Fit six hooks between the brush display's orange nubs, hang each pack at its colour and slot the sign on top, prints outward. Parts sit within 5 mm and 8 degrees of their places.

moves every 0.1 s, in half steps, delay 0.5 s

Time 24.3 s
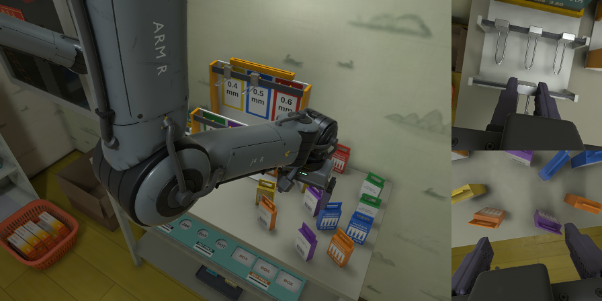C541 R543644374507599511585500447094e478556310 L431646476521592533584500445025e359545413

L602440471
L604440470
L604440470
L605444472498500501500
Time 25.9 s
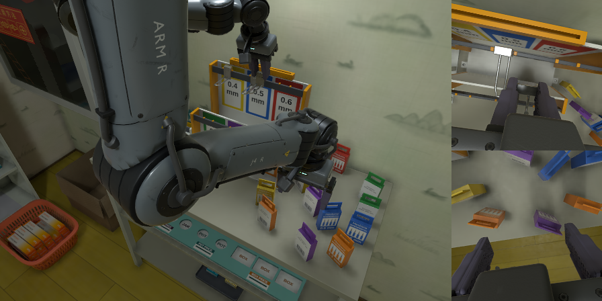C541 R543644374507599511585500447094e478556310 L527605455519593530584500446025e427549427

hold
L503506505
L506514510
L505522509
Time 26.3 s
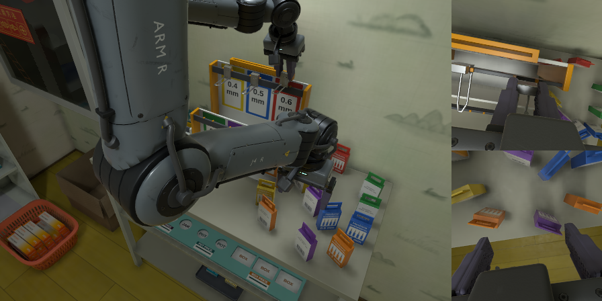C541 R543644374507599511585500447094e478556310 L542605454520593532584500446025e442543426

L500528504
L498530501
L499524498
L501514497
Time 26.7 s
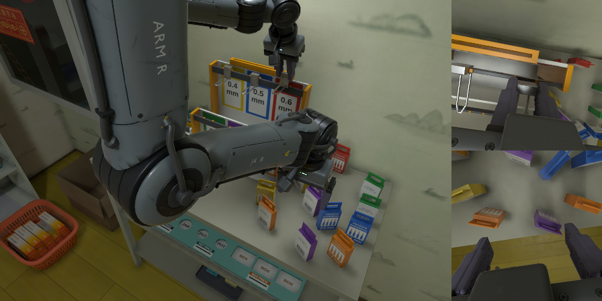C541 R543644374507599511585500447094e478556310 L542605455520593531584500446025e442543426

hold
hold
hold
hold
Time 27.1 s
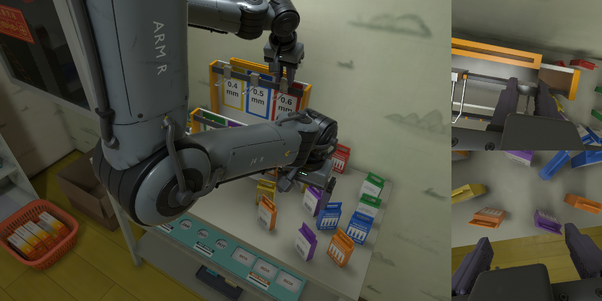C541 R543644374507599511585500447094e478556310 L542611456520593532584500446025e444542425

L498500501500500500515
hold
hold
hold
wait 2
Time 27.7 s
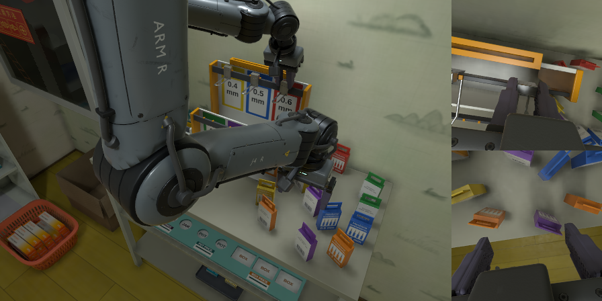C541 R543644374507599511585500447094e478556310 L543613456520593532584500446025e444542425

hold
hold
L500478496
L493460492
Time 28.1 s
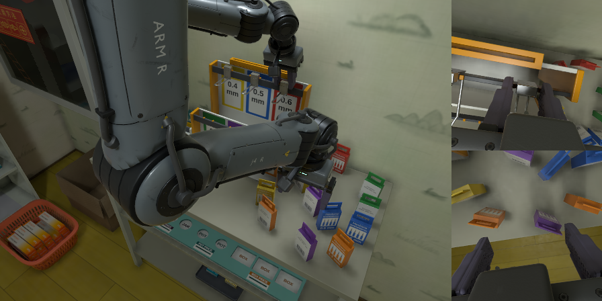C541 R543644374507599511585500447094e478556310 L542613456520593532584500446040e444542425

L480462498
L461476509
L432490522499500498500
L403500533e400534516
L385508539
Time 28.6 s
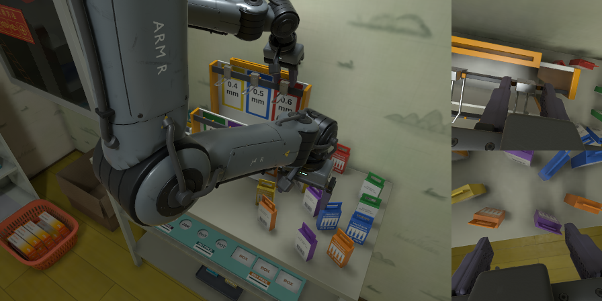C541 R543644374507599511585500447094e478556310 L542609455520593532584500446040e443542425

L382512541
L383514538499500498500
L383518538501500497500
L383524538502500499500
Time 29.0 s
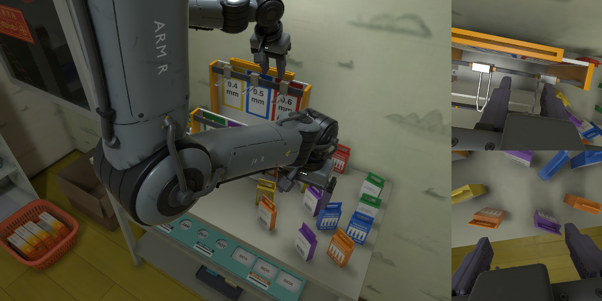C541 R544644374507599511585500447094e478556310 L531605458521593531584499446040e433547427

L384530537
L391546535502500499500
L401566534e433492482
L418586531503500501500e452492498
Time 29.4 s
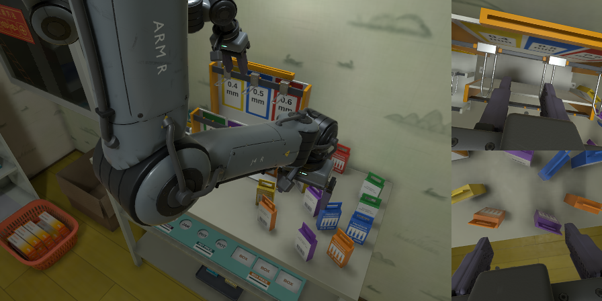C541 R543644374507599511585500447094e478556310 L504607467522593531584498446040e408553426

L435600527e474494504
L447610525
L454612525502500499500
L459610525503500501500
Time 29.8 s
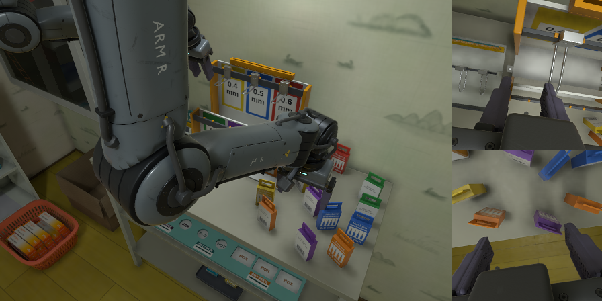C541 R543644374507599511585500447094e478556310 L479616475523592532584498445040e388554418

L461604524503500501500
L469582519
L478556511
L490528506
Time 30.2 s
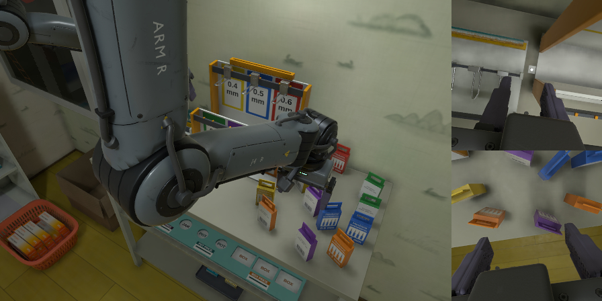C541 R543644374507599511585500447094e478556310 L465639481523592533584499445040e382553419

L497508502
hold
hold
hold
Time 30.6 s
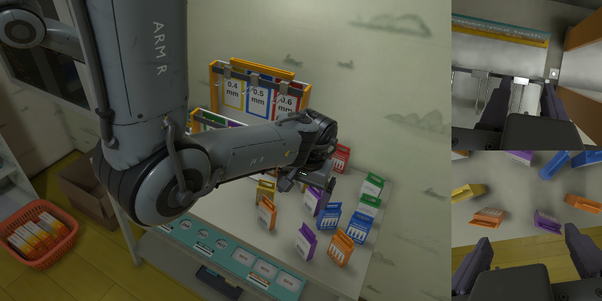C541 R543644374507599511585500447094e478556310 L457660486523591534584500445040e388553423

L502516503
L503532505
L506536506
L505534504
L502520503
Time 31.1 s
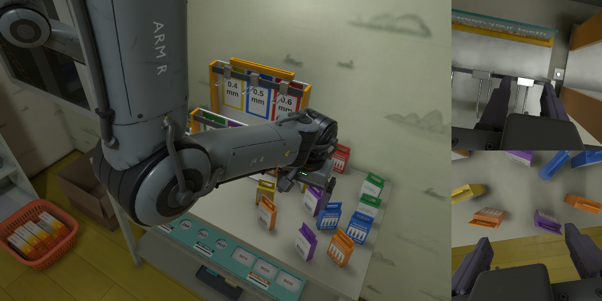C541 R543644374507599511585500447094e478556310 L457662486523591534584500445040e390553424

hold
hold
L499500498501500502481
hold
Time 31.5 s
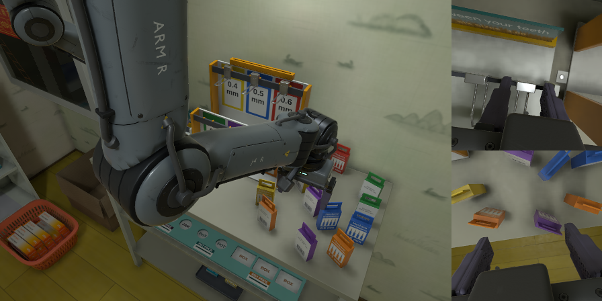C541 R543644374507599511585500447094e478556310 L457669487523591534584500445040e397554426

hold
hold
hold
hold
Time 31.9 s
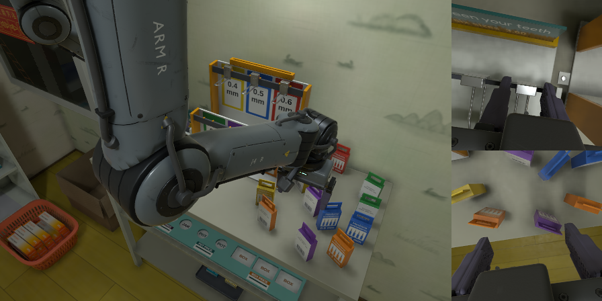C541 R543644374507599511585500447094e478556310 L457670488523591534584500445040e400553427

hold
L500500500500498500495
hold
hold
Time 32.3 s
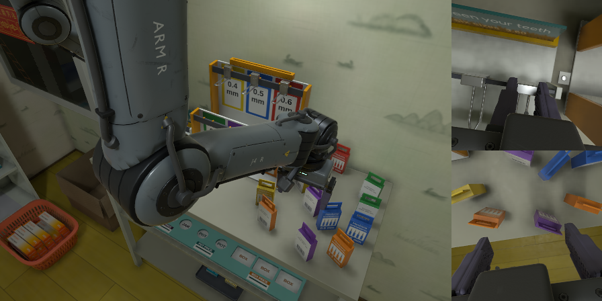C541 R543644374507599511585500447094e478556310 L457670487522591535584500445025e400553427

L501478502
L500450500
L501418495
L505394485e417494478
L516384469498500501500
L532386455499502503500
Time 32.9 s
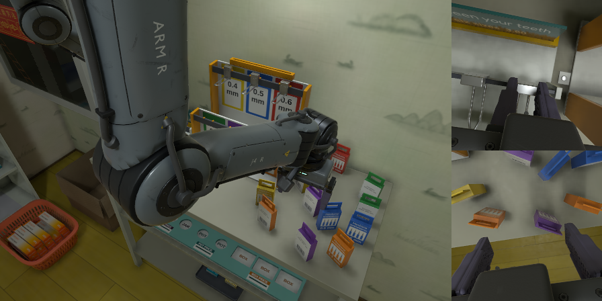C541 R543644374507599511585500447094e478556310 L457670487522591534584500445025e400553427

L551404437499502503500
L566430420497500502500
L580472412
L583508413496500500500
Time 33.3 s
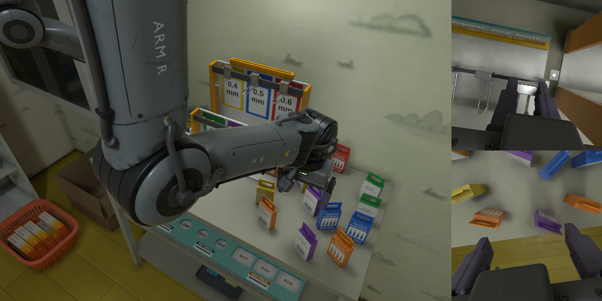C541 R543644374507599511585500447094e478556310 L458653486522591535584501446025e385553422

L566522432
L545524454
L522516478
hold
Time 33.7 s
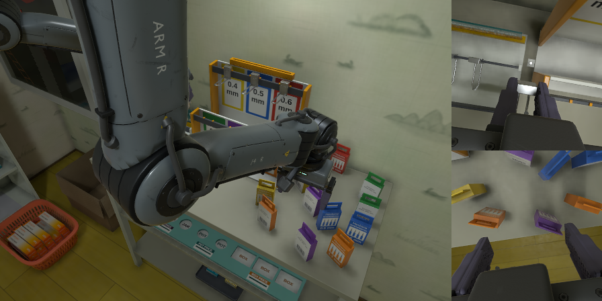C541 R543644374507599511585500447094e478556310 L468632472520592533584501445025e379553417

hold
hold
hold
L504506507e504500507
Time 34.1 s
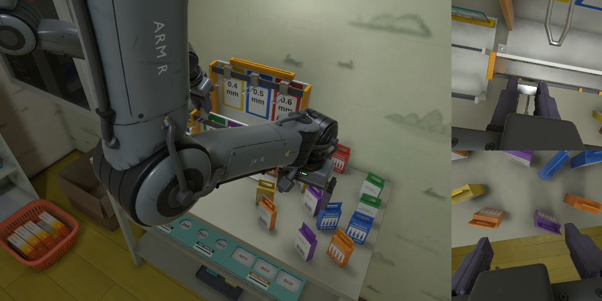C541 R543644374507599511585500447094e478556310 L483635457520593532584500446025e390555417

L507512512e510500508
L505520509
L501528502
L500528500
